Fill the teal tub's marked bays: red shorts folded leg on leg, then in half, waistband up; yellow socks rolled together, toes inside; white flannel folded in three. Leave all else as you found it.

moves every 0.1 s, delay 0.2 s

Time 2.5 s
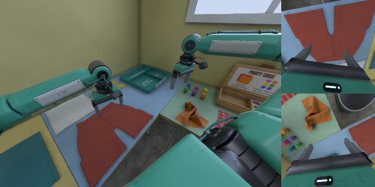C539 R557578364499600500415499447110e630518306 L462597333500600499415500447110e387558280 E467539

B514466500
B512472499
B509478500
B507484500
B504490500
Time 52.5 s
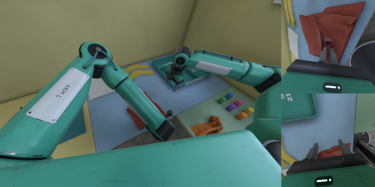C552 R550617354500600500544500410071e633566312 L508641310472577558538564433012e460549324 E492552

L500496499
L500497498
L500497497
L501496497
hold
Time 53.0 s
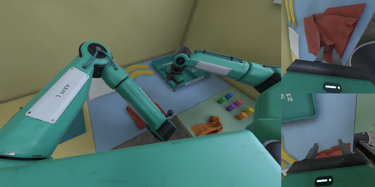C552 R550617354500600500544500410071e633566312 L509640310472576558538564434028e460548324 E492552

L499499499500500500505
L499499499
L499499499500500500497
hold
hold
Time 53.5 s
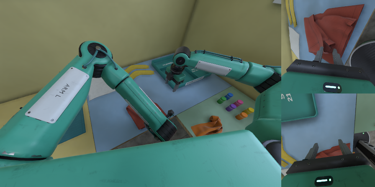C552 R550617354500600500544500410071e633566312 L509639310472576558538564434033e460548324 E492552

R498499500499503501503 L502496495
R496499501497506502495 L504492490
R495500502496510502500 L505487487
R493501503495513503494 L505482487499500499503
R492501504494514504500 L501480491495501497500
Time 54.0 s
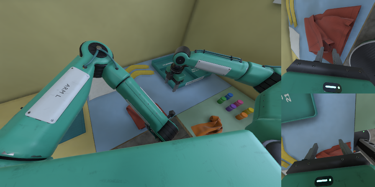C552 R550617355498600498540499408068e632566312 L510638308472577558538564434030e462548323 E492552

R492502503494514504497 L494481495492501496500
R491502503494514503500 L489481497490500496500
R491502503494513503497 L487480496490500496505
R492502502494513504500 L485481495490501495500
R492503502494514504497 L483483495491501495503
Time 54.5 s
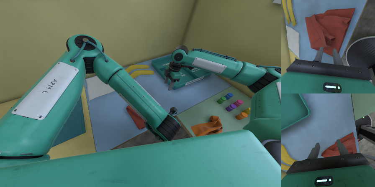C552 R545619357489599488513489401056e629569314 L508626304477585548541553426038e449542325 E492552

R492503502494514504500 L481487496491500496500
R491503502494514504497 L480490496491500496500
R491504503494514503500 L478492497491501496500
R491504502494513503500 L476493499492501497503
R491504501493513503500e496503503 L475494500493500497500
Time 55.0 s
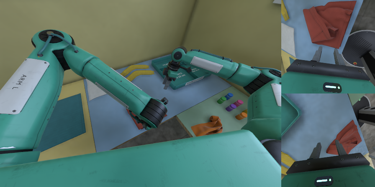C552 R542621359479596481490479403050e629571315 L500619302484593533544537418041e431540325 E492552

R490504501491513502496 L475495501493500497500
R490504501491512501500 L475496502493501497500
R490505501491511501500 L475496503494501497500
R490506501490512501500 L475496504494500497500
R489507500490512501495 L476497505494500497504
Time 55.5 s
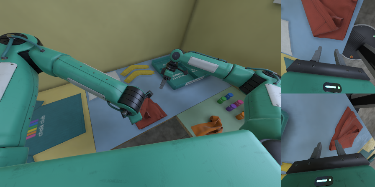C552 R537624360468591473466462414046e626574317 L485616303491598519544520413044e402541319 E492552

R489508500491512501500 L475498505495501498500
R489508500491512501500 L475498505495501498500e465500480
R489508500490512501500 L476498506495500498500
R489508500490512501496 L476498507495500498500
R489507500491511502500 L478498506495501498500
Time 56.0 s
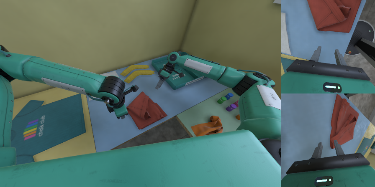C552 R531629361459584464449446433041e622579319 L472615306496600508544509411048e382542309 E492552

R490507499493510501500 L480499505496500498505
R493505499495507501500 L484499504498500499500
R495504499496505501500 L489499503498500499497
R497502499498503500500 L495499501
L498500500
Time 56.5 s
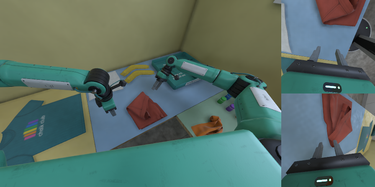C552 R526632362451578461440437450037e621582319 L463614310500600501544501410053e371544301 E492552

R500499499500500500500
hold
hold
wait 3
R501498499 L501499499
hold
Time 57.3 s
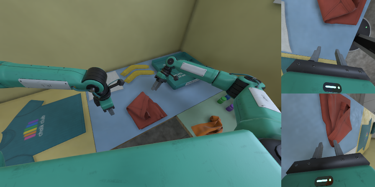C552 R526633361450577461439436453037e621583319 L461614310500600500544500410050e370545300 E492552

hold
hold
R496501499500499501500
R492503499499497501503
R489504500498495502500e485502510
R486505500498494502495e482504511
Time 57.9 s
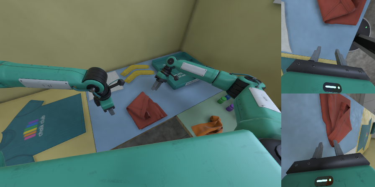C552 R525633362449576460440436453037e620583319 L461614310500600500544500410050e370545300 E492552

R485506499498494502500e481507510
R485506499498494503500
R485506499498494503500
R485506499498494502500
R486505499498494502500
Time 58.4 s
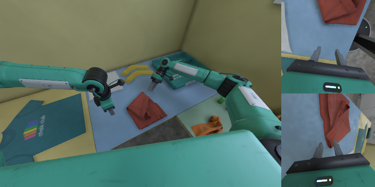C552 R517637362451572451449431449035e610587325 L461614310500600500544500410050e370545300 E492552

R488505499498495502500
R491504499498496501503
R494502499499497501500
R496500500500499501496
hold
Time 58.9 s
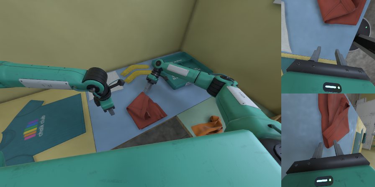C552 R511640362454568443457427447038e602590328 L461614310500600500544500410050e370545300 E492552

hold
hold
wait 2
R500500496
R499500493
R498500491
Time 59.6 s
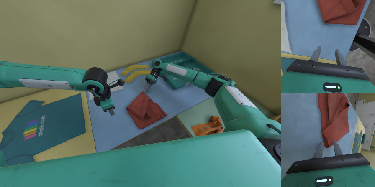C552 R510641362454568443457427447034e602590328 L461614310500600500544500410050e370545300 E492552

R496500489
R494500488
R494499488
R493499490
R493499492
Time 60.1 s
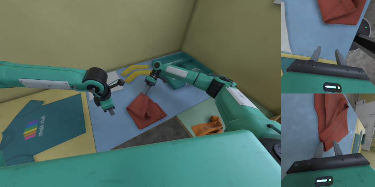C552 R508641357454568443457427447034e603591327 L461614310500600500544500410050e370545300 E492552

R494499493
R496499495
hold
hold
hold
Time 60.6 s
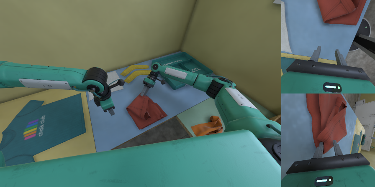C552 R505641354454568443457427447034e603592327 L461614310500600500544500410050e370545300 E492552

hold
R499500499500500499490
R499500499500500499478
R499500498
R499501498500500500494
R500501498500500500494
Re498498502
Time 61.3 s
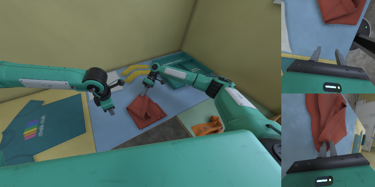C552 R505641353454568443457427447004e602592327 L461614310500600500544500410050e370545300 E492552

R500499499
hold
hold
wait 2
R501496499500501500500
R503492499500502501500
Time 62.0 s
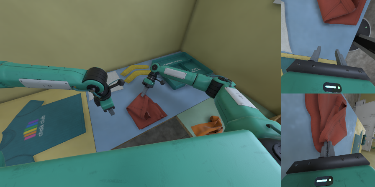C552 R505642353454568443457427447004e602592327 L461614310500600500544500410050e370545300 E492552

R506487498500503501500
R509485496500504500500
R511485495500506500500
R511487493500508500500
R511490491500508500500
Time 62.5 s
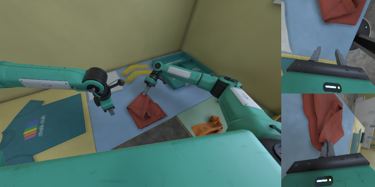C552 R507636352451568446454427450004e607590325 L461614310500600500544500410050e370545300 E492552

R511491489500507500500
R511493487500508500500
R509495486500508500500
R508496485500508500500e519495487
R507496484500509501500e520493486
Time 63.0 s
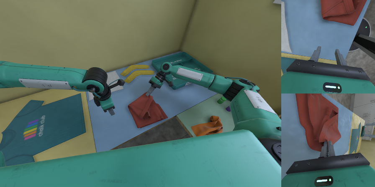C552 R513632347443568454447427457004e619588318 L461614310500600500544500410050e370545300 E492552

R507497484500509501500e519495485
R507498484499508500500e517498485
R507499484499508500500
R506499484500509500500
R505500483500509500500
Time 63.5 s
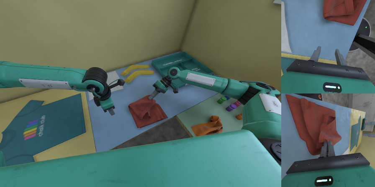C552 R517631339436568464441427467004e630585310 L461614310500600500544500410050e370545300 E492552

R504503483500509500500
R503504483500508500500
R502504483500508500500
R502506483500508500500
R502507484500508500500
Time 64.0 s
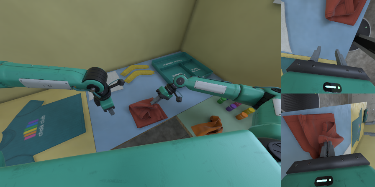C552 R519632330431568475436427477004e638583301 L461614310500600500544500410050e370545300 E492552

R501507485500508500500
R501508485499507500500
R500509487500506500500
R500509490500505500500
R500508493500503500500
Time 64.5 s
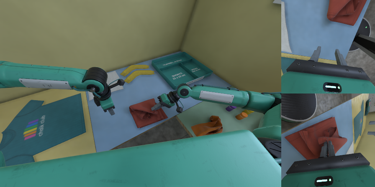C552 R520637322428568485433427487004e643582294 L461614311500600500544500410050e370545300 E492552

R500506495
R500503497
hold
R499500499
hold
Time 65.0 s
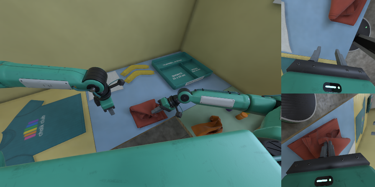C552 R520641319428568488433427489004e644583292 L461614311500600500544500410050e370545300 E492552

R500499499
R500495501500499500500
R500491504500498500500
R500488507500496500500
R500486508500494500500e496495509
R500484510500494500500
R499485511501494499500
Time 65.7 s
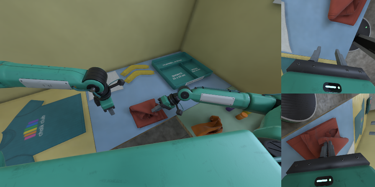C552 R520637321428568486433427487004e644583293 L461614311500600500544500410050e370545300 E492552

R499486511501493499500
R498486512500492500500
R497487513500492500500
R497488513500492500500
R497488513500492500500
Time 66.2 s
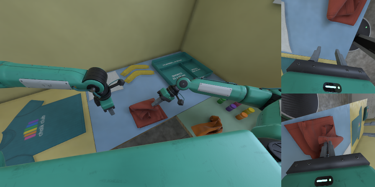C552 R520629329431568476436427477004e639581300 L461614311500600500544500410050e370545300 E492552

R497489513500492500500
R496490512500492500500
R496492512500491500500
R497493511500491500500
R497494510501492500500
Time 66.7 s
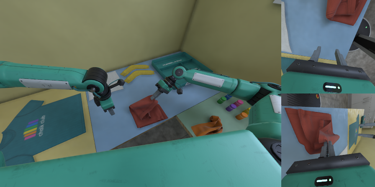C552 R518623336436568465440427468004e633582308 L461614310500600500544500410050e370545300 E492552

R497495508501494499500
R498496505500496499500
R499497502500498500500
hold
hold
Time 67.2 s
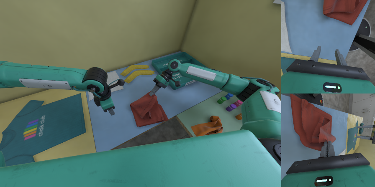C552 R517621341441568458444427461004e628582313 L461614310500600500544500410050e370545300 E492552

hold
L506500496503500501500
L514501492505500503500
L522502487508500505500
L528503485510500505500
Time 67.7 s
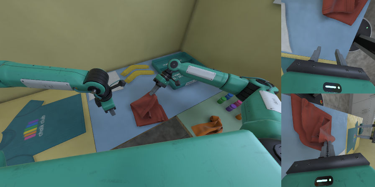C552 R517621341441568458444427460004e628582313 L463615309499600503544503410050e371545301 E492552

L531504486511499505500
L532505488511499506500e559493532
L531507489512500507500e566494529
L531508491513500507500e570498524
L531509495513499506500e568501518
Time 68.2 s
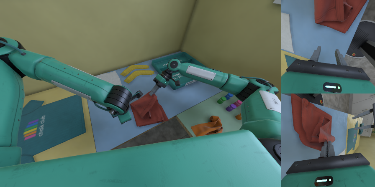C552 R517621341441568458444427460004e628582313 L479618303488597522543525413050e396542317 E492552

L531509499512499506500
L530511501512500506500
L530513503513500506500
L530515504512500506500
L529516505512500506500
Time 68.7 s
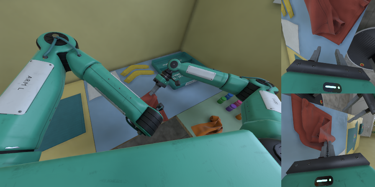C552 R517621341440568458444427460004e627582313 L496623302476586544539550423050e434542326 E492552

L525515506511500505500
L522513507509500504500
L516511506507500503500
L511508504505500502500
L505503502
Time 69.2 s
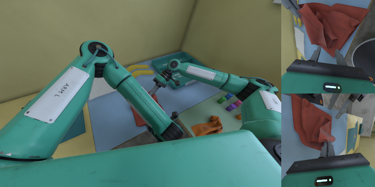C552 R517621341440568458444427460004e627582313 L510632305468573560533568435050e462547323 E492552

L501500500501500500500
hold
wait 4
L498499499
hold
hold
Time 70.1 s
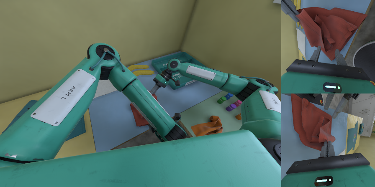C552 R517621341440568458444427460004e627582313 L513633306467570563532571437050e468549322 E492552

hold
R497498501500498500500
R495496504500496500500
R493494508500495500500e487497512
R492494510500494500500
R491493511500493500500
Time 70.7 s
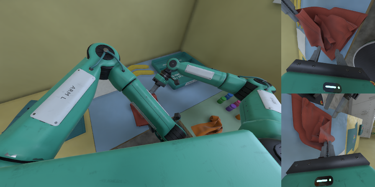C552 R516620342442568455446427458004e624582316 L512633306467570563532571437050e467549322 E492552

R491493511500493500500
R491493511501493500500
R491493510501494500500
R491493509500494500500
R492493508500494500500
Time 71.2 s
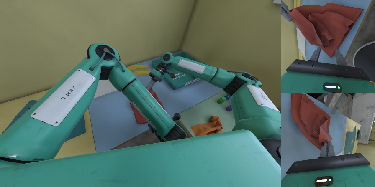C552 R511617349448568448452427452004e614581324 L512634306467570563532571437050e467549322 E492552

R494495507501496500500
R496496504501497500500
R497497502
hold
hold
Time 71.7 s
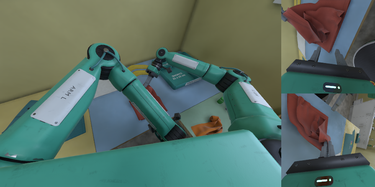C552 R508615353453568444457427448004e608581328 L513634306467570563532571437050e468549322 E492552

hold
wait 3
L498499504
L496499510500500500503
L494500517500501499500
L493500522500501499495
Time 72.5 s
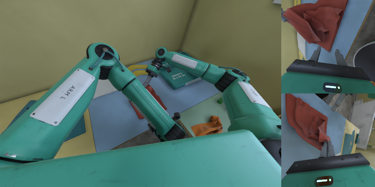C552 R508615353453568444456427448004e608581328 L512634309467570563532571437053e466548322 E492552

L493499524500501500500
L493499524500501500497
L493499523
L494499519501501500500
L495499514
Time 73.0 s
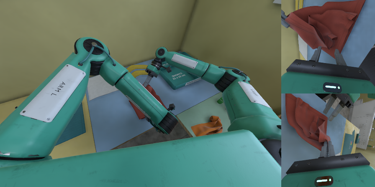C552 R508615353453568444456427448004e608581328 L509634321468571563532571437047e459545324 E492552

L497499510500501499500
L498499505
hold
hold
hold
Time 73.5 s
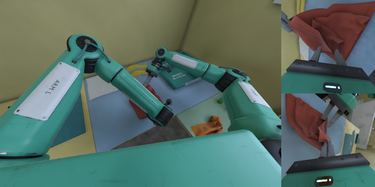C552 R508615353453568444456427448004e608581327 L507634327469571563531571436047e454543324 E492552

L499501500
L498503501
L496505502
L495506503
L495506504500500501500
L495505504
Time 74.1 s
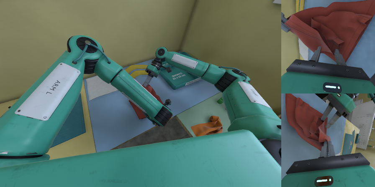C552 R508615353453568444456427448004e608581327 L506636328469571563531571436047e453545325 E492552

L495505504
L495505505
L495503506
L494502507
L494501507
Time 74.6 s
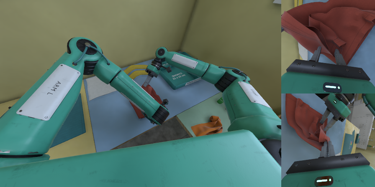C552 R508615353453568444456427448004e608581327 L504639331469571563531571436047e452546325 E492552

L495500507
L495499507
L495499506
L496499504
L497499503
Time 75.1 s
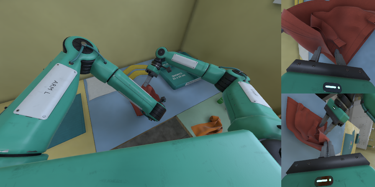C552 R508615353453568444456427448004e608581327 L502639335469571563531571436047e449545325 E492552

hold
hold
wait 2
L499498499501501500500
L499497500501501500505
L499496501
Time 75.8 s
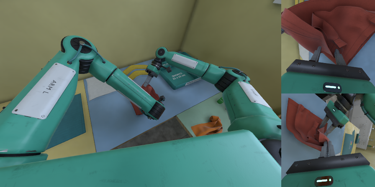C552 R508615353453568444456427448004e608581327 L501639336469570564530571436047e447544325 E492552

L499495501500500500506
L498496501
L498497501
L498498502
L497498503
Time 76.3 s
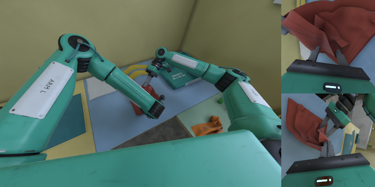C552 R508615353453568444456427448004e608581327 L500637338469570564530571436058e446543325 E492552

L496499504
L495499505
L495499505
L495499505
L496499505
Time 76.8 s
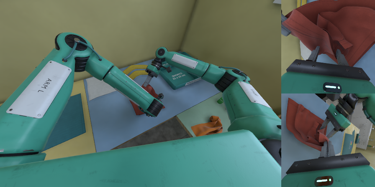C552 R508615353453568444456427448004e608581327 L499637340469570564530571436058e444542325 E492552

L496499505
L496499504
L497499503
L498499501
hold
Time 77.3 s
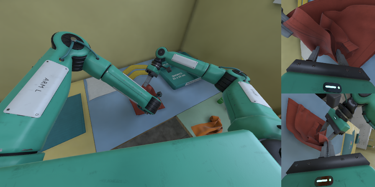C552 R508615353453568444456427448004e608581327 L497637343469570564530571436058e442542325 E492552

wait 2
L498500500500500499497
L498500501500500499490
L498501502
L498501503500500500495e500500500
L499500504e500500500
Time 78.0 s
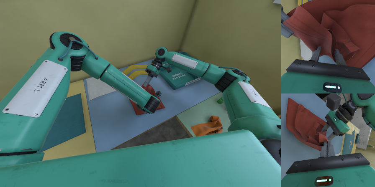C552 R508615353453568444456427448004e608581327 L497637344470571564531571436048e441542326 E492552

L500499505500500500496e499500500
L501499505e500501500
L502497505500500500497e500500500
L503497504e501500500
L502497504e501501500
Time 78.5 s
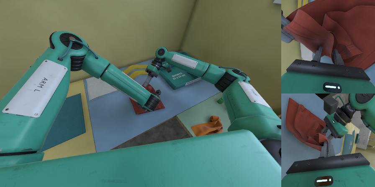C552 R508615353453568444456427448004e608581327 L497638347469571564531571436035e441542325 E492552

L502498503e501500500
L501498501
hold
hold
hold
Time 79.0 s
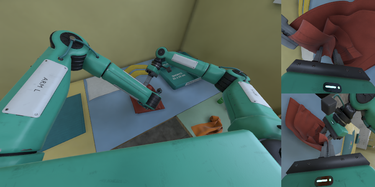C552 R508615353453568444456427448004e608580327 L498637349469571564531571436036e442541325 E492552

L499500501501499500494
L498501503501499500490
L498501503500500500490
L497500502500500500490
L498500501500500499490
L499501501500500499492
